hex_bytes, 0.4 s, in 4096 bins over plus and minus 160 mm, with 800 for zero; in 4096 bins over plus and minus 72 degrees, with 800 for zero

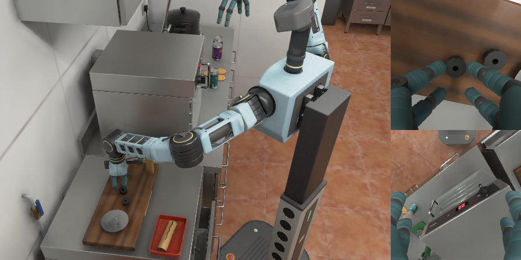R 157 584 1404, 0 100 0, -67 0 -74, 112, tips 19 -66 131, 19 66 131, -19 66 131, -19 -66 131. L -271 1091 991, 0 100 0, 12 0 -99, 23, tips 18 20 131, 19 -19 131, -19 -19 131, -19 20 131. Base. Camera 1178, 1 64 77, 100 -1 0

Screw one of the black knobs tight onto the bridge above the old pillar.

8008008008008008000008008008008008008008008008008008008008278008A97FE813802E8580079A7D98008817DA8008747DA8007747CC800800800
